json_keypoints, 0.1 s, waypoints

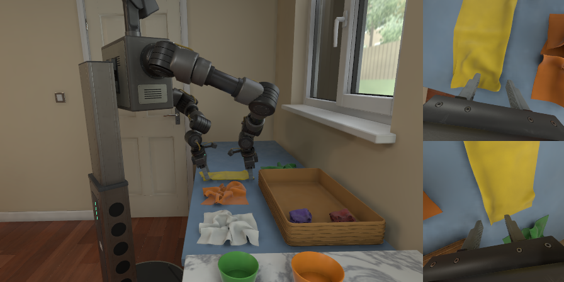R 528 -214 837, 31 17 -94, 55 77 32, 48. L 351 -80 839, 35 -2 -94, -57 -80 -20, 57. Base. Camera -353 -1129 1299, 56 80 -22, 82 -58 -2
{"right": {"points": [490.6, -234.5, 949.5, 509.0, -240.1, 826.3, 546.0, -187.6, 848.1]}, "left": {"points": [308.6, -78.1, 951.6, 329.3, -111.0, 831.8, 372.7, -49.8, 847.0]}, "base": [0.0, 0.0, 0.000]}

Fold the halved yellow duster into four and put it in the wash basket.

{"right": {"points": [482.1, -220.2, 979.9, 491.0, -236.0, 851.9, 546.8, -164.5, 882.9]}, "left": {"points": [326.8, -68.4, 982.1, 341.1, -108.8, 860.1, 396.0, -31.9, 879.1]}}
